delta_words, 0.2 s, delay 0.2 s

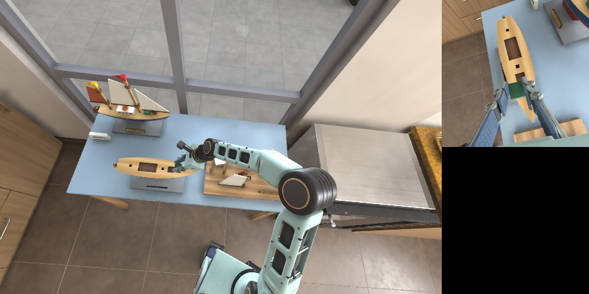R -121 872 302, -55 83 5, 10 0 100, 29. Base. Camera 1076, 8 91 42, 100 -8 0

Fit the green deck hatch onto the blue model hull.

R left 44 down 52 away 15 ccw 1 tipleft 1 close 28 B500500500
